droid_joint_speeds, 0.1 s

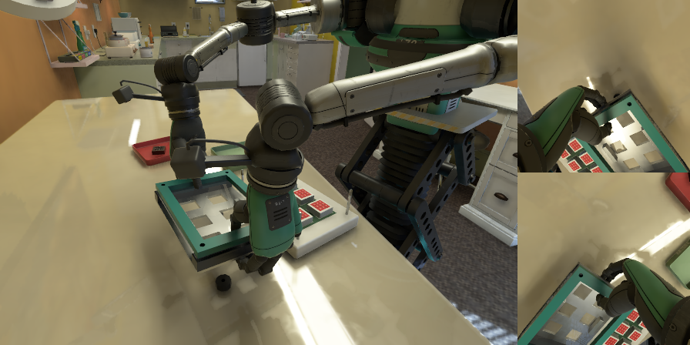R joints 87 26 -99 59 -80 70 -58, 602 -92 87, 2 75 -67, 0 -67 -75, 27, tips 14 33 122, 23 75 125, 7 76 126, -10 40 62, -21 39 56. L joints 87 21 -100 53 -78 72 -63, 609 82 86, -3 -73 -68, -2 -68 73, 30, tips 15 -31 122, 25 -76 125, 8 -76 125, -10 -40 64, -21 -39 57. Torso joints 306. Base. Camera 780 372 380, -51 -72 -47, -82 58 1

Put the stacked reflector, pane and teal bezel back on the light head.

[0.40, 0.41, -0.24, 0.86, 0.13, -0.02, 0.42, 0.98, -0.051, -0.466, 0.210, 0.025, 0.193, 0.080, 0.011, 0.202, 0.104, 0.001, -0.001, 0.034, -0.016, 0.000, 0.045, 0.26, 0.44, -0.01, 0.90, -0.05, 0.07, 0.46, 0.86, -0.010, 0.023, 0.024, 0.000, 0.000, 0.000, -0.006, 0.016, -0.001, 0.000, 0.000, 0.000, 0.008, -0.011, -0.008, -0.011, 0.000, 0.000, 0.00]
